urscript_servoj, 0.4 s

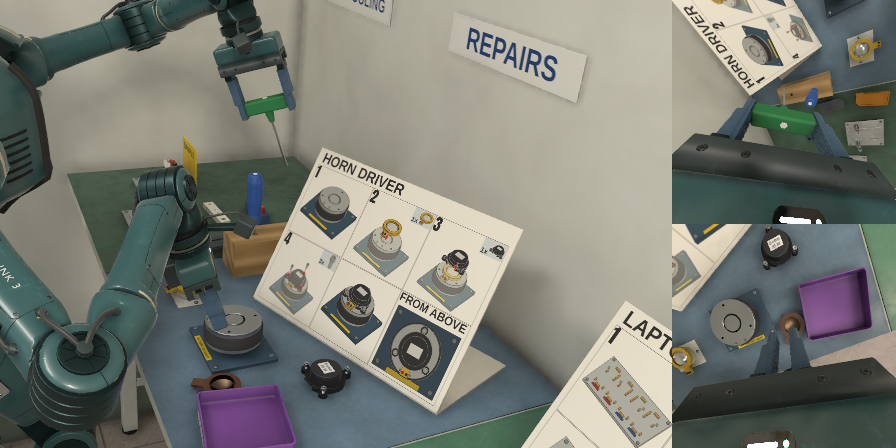R joints 53 49 -58 132 -125 101 68, 396 -179 124, 33 0 -94, 2 -100 0, 16. L joints 102 38 -75 98 87 -99 128, 511 149 337, 34 -6 -94, -87 36 -34, 75. Torso joints 384. Base. Camera 293 -1089 707, 25 87 -42, 97 -24 9
servoj([0.9206, 0.8540, -1.0097, 2.3075, -2.1882, 1.7581, 1.1937]) # right
rq_move(219) # right
servoj([1.7865, 0.6567, -1.3014, 1.7055, 1.5182, -1.7195, 2.2339]) # left
rq_move(80) # left
set_torso([0.384])
set_base([0.000, 0.000, 0.0000])

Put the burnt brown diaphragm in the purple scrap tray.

servoj([0.8569, 0.8119, -1.1521, 2.3503, -2.3258, 1.8131, 1.5723]) # right
rq_move(177) # right
servoj([1.7857, 0.6572, -1.3018, 1.7074, 1.5172, -1.7187, 2.2350]) # left
rq_move(103) # left
